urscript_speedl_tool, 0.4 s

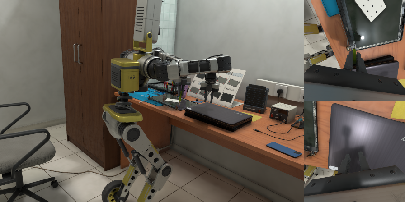R 384 463 1588, 2 100 5, 93 0 -37, 26. L 217 458 1702, -2 100 1, 96 2 26, 10. Base. Camera 1320, 1 29 96, 100 -4 0

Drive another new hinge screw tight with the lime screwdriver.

speedl(in_tool([0.000, 0.000, 0.000, 0.00, 0.00, 0.00]), a=5) # right
rq_move(194) # right
speedl(in_tool([0.000, 0.000, 0.009, 0.00, -0.01, -0.03]), a=5) # left
rq_move(255) # left
set_base([0.000, 0.000, 0.000])
